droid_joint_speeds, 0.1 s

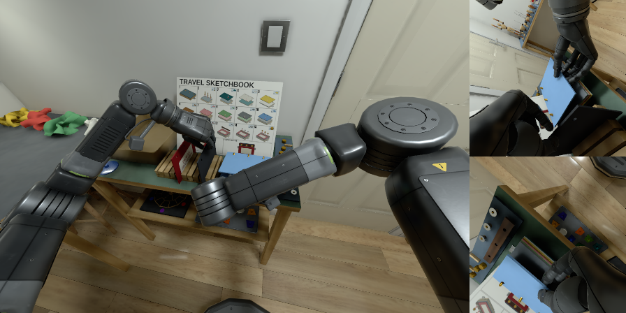R joints 113 3 -108 113 58 -96 -64, 497 4 881, 98 -14 -13, -15 -10 -98, 0, tips 16 40 124, 21 54 126, 5 54 125, -12 51 121, -28 50 110. L joints 78 38 -42 98 88 -83 -54, 557 134 939, 42 -5 -91, 11 99 0, 1, tips 15 -35 124, 16 -59 125, 6 -44 74, -10 -40 66, -21 -40 59. Torso joints 174. Base. Head 4 33. Camera 172 8 1259, 73 6 -68, 7 -100 -1

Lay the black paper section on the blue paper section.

[0.00, 0.00, 0.00, 0.00, 0.00, 0.00, 0.00, 1.00, 0.000, 0.000, 0.000, 0.000, 0.000, 0.000, 0.000, 0.000, 0.000, 0.000, 0.000, 0.000, 0.000, 0.000, 0.000, -0.02, 0.00, -0.01, 0.01, -0.01, 0.02, 0.00, 0.99, 0.000, 0.000, 0.000, 0.000, 0.000, 0.000, 0.000, 0.000, 0.000, 0.000, 0.000, 0.000, 0.000, 0.000, 0.000, 0.000, 0.000, 0.000, 0.00, 0.00, 0.00]
